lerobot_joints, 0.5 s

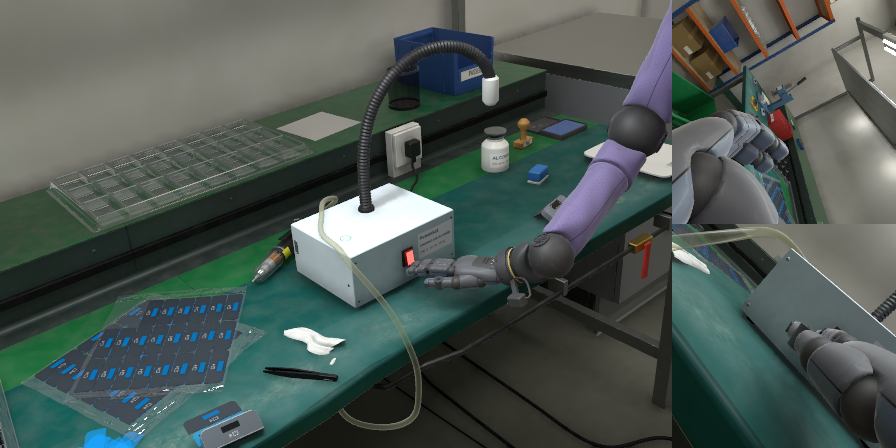R joints 16 13 -18 60 131 69 -78, 475 -433 -7, 16 -39 -91, 34 -84 42, 26, tips 51 88 63, 26 129 85, 7 129 85. L joints 11 20 -9 114 81 -41 57, 474 115 375, 3 -98 17, -98 0 20, 83, tips 17 11 104, 26 -92 107, 7 -92 107. Torso joints 435. Camera 1226 331 709, -50 -74 -45, -79 60 -10
{"right_j1.pos": 16.2, "right_j2.pos": 13.5, "right_j3.pos": -17.6, "right_j4.pos": 60.3, "right_j5.pos": 131.3, "right_j6.pos": 69.4, "right_j7.pos": -77.9, "right_grip.pos": 31, "right_thumb_x.pos": 50.8, "right_thumb_y.pos": 88.3, "right_thumb_z.pos": 63.2, "right_index_x.pos": 26.3, "right_index_y.pos": 129.4, "right_index_z.pos": 84.8, "right_middle_x.pos": 7.2, "right_middle_y.pos": 129.4, "right_middle_z.pos": 84.8, "left_j1.pos": 11.0, "left_j2.pos": 20.4, "left_j3.pos": -9.3, "left_j4.pos": 114.4, "left_j5.pos": 80.8, "left_j6.pos": -41.4, "left_j7.pos": 57.1, "left_grip.pos": 100, "left_thumb_x.pos": 16.7, "left_thumb_y.pos": 10.8, "left_thumb_z.pos": 104.2, "left_index_x.pos": 26.3, "left_index_y.pos": -91.7, "left_index_z.pos": 106.6, "left_middle_x.pos": 7.2, "left_middle_y.pos": -91.7, "left_middle_z.pos": 106.6, "t1.pos": 434.5}

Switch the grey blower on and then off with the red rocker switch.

{"right_j1.pos": 16.6, "right_j2.pos": 14.0, "right_j3.pos": -17.2, "right_j4.pos": 58.7, "right_j5.pos": 131.5, "right_j6.pos": 68.1, "right_j7.pos": -77.3, "right_grip.pos": 32, "right_thumb_x.pos": 51.0, "right_thumb_y.pos": 88.4, "right_thumb_z.pos": 63.2, "right_index_x.pos": 26.3, "right_index_y.pos": 129.8, "right_index_z.pos": 84.3, "right_middle_x.pos": 7.2, "right_middle_y.pos": 129.8, "right_middle_z.pos": 84.3, "left_j1.pos": 11.1, "left_j2.pos": 20.3, "left_j3.pos": -9.4, "left_j4.pos": 114.4, "left_j5.pos": 80.7, "left_j6.pos": -41.4, "left_j7.pos": 57.2, "left_grip.pos": 100, "left_thumb_x.pos": 16.7, "left_thumb_y.pos": 10.8, "left_thumb_z.pos": 104.2, "left_index_x.pos": 26.3, "left_index_y.pos": -91.7, "left_index_z.pos": 106.6, "left_middle_x.pos": 7.2, "left_middle_y.pos": -91.7, "left_middle_z.pos": 106.6, "t1.pos": 434.5}
